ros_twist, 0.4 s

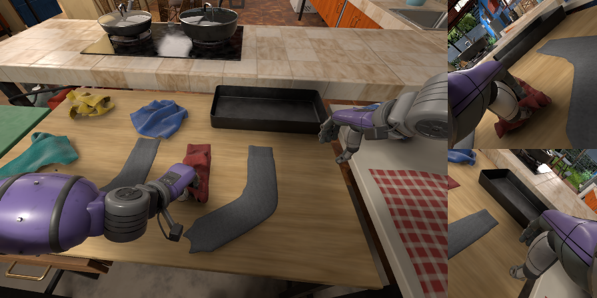R 479 -259 952, 0 0 -100, 98 19 0, 50, tips 15 15 124, 21 79 125, 4 80 125, -13 80 122. L 437 88 829, 25 -10 -96, -89 38 -27, 12, tips 16 -32 125, 21 -58 126, 4 -59 125, -13 -53 122. Base. Head 0 49. Camera 167 0 1305, 66 0 -75, 0 -100 0

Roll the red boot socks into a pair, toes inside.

right_twist: {linear: {x: 0.000, y: 0.000, z: 0.000}, angular: {x: 0.00, y: 0.00, z: 0.00}}
right_gripper: {position: 0.050}
right_thumb: {thumb_x: 0.000, thumb_y: 0.000, thumb_z: 0.000}
right_index: {index_x: 0.000, index_y: 0.000, index_z: 0.000}
right_middle: {middle_x: 0.000, middle_y: 0.000, middle_z: 0.000}
right_ring: {ring_x: 0.000, ring_y: 0.000, ring_z: 0.000}
left_twist: {linear: {x: 0.001, y: 0.000, z: 0.008}, angular: {x: 0.11, y: 0.27, z: 0.00}}
left_gripper: {position: 0.008}
left_thumb: {thumb_x: 0.000, thumb_y: 0.000, thumb_z: 0.000}
left_index: {index_x: 0.000, index_y: 0.000, index_z: 0.000}
left_middle: {middle_x: 0.000, middle_y: 0.000, middle_z: 0.000}
left_ring: {ring_x: 0.000, ring_y: 0.000, ring_z: 0.000}
cmd_vel: {linear: {x: 0.000, y: 0.000}, angular: {z: 0.000}}
head: {pan: 0.00, tilt: 0.00}
